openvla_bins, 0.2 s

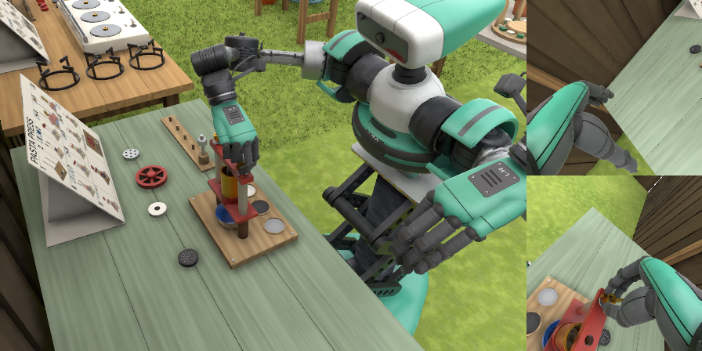R -43 -28 882, -3 74 67, 51 58 -63, 10, tips 15 33 124, 24 58 125, 6 59 125, -10 43 56, -22 41 51. L 226 85 525, -3 74 67, 97 -13 19, 96, tips 15 12 123, 21 -106 124, 4 -106 125, -13 -107 122, -28 -104 102. Base. Camera 1592, 3 -74 -67

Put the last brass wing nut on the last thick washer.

128 129 129 124 131 135 0 128 128 128 128 128 128 128 128 128 128 128 128 128 128 128 128 128 128 128 128 128 255 128 128 128 128 128 128 128 128 128 128 128 128 128 128 128 128 128 128
